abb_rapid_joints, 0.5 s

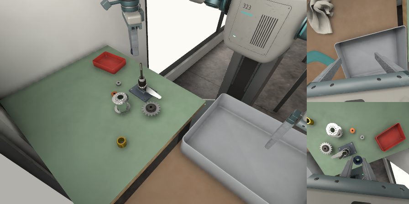R joints 109 53 -94 112 -75 96 -96, 543 -289 1036, 0 0 -100, -43 -90 0, 33. L joints 106 61 -92 110 -78 98 -130, 541 364 1022, 0 0 -100, 0 -100 0, 128. Torso joints 646. Base. Camera 927 256 1459, -44 -49 -75, -74 67 -1
T_ROB_R: MoveAbsJ [108.7,52.8,-93.5,111.6,-75.4,96.1,-95.5], vmax, fine, tool0;
T_ROB_R: g_MoveTo 32.6;
T_ROB_L: MoveAbsJ [106.1,60.8,-92.0,109.9,-78.5,98.4,-130.2], vmax, fine, tool0;
T_ROB_L: g_MoveTo 128.0;
Set_torso [646.3];
Set_base [0.0,0.0,0.0];

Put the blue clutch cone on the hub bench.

T_ROB_R: MoveAbsJ [98.1,61.9,-100.6,117.0,-88.2,85.1,-100.1], vmax, fine, tool0;
T_ROB_R: g_MoveTo 22.6;
T_ROB_L: MoveAbsJ [106.1,60.8,-92.1,109.8,-78.5,98.5,-130.2], vmax, fine, tool0;
Set_base [0.0,0.1,0.0];
